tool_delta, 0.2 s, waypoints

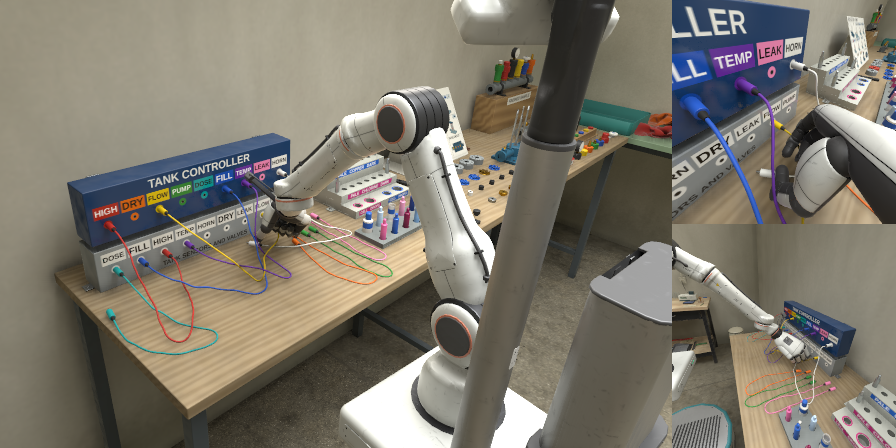R -161 706 1265, -48 86 18, 36 1 93, 5, tips 25 47 154, 26 86 156, 9 62 105, -14 57 94, -31 55 84. Base. Camera 746, 3 46 89, 100 -6 0

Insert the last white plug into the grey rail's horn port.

R502496519500500499501t500500500i500500500m500500500r500500500l500500500 B500500500
